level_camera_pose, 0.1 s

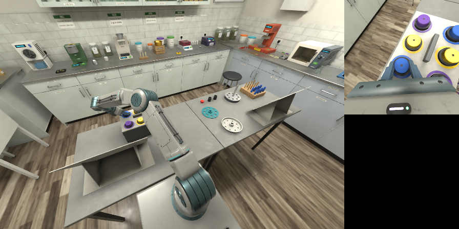R -353 607 627, 34 80 50, 82 1 -58, 40. Base. Camera 1623, 0 71 71, 100 0 0
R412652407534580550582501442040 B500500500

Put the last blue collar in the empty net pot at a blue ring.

R412652407534580550582501442054
